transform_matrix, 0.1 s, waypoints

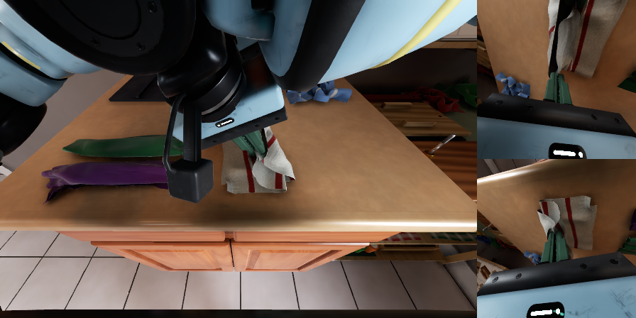R 417 -26 982, 31 -40 -86, -1 91 -42, 3. L 534 -20 996, 9 -42 -90, 3 91 -42, 2. Base. Head 0 49. Camera 236 0 1157, 66 0 -75, 0 -100 0
right matrix: -0.950 -0.006 0.311 0.417 -0.136 0.908 -0.397 -0.026 -0.280 -0.420 -0.863 0.982; gripper: 0.003
left matrix: -0.996 0.025 0.086 0.534 -0.014 0.906 -0.424 -0.020 -0.089 -0.423 -0.902 0.996; gripper: 0.002
base: 0.000 0.000 0.000
head: 0.001 0.848

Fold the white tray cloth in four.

right matrix: -0.950 -0.006 0.311 0.416 -0.164 0.859 -0.485 -0.024 -0.264 -0.512 -0.817 0.975; gripper: 0.005
left matrix: -0.996 0.025 0.086 0.535 -0.024 0.852 -0.523 -0.011 -0.087 -0.523 -0.848 0.990; gripper: 0.000
head: 0.003 0.848
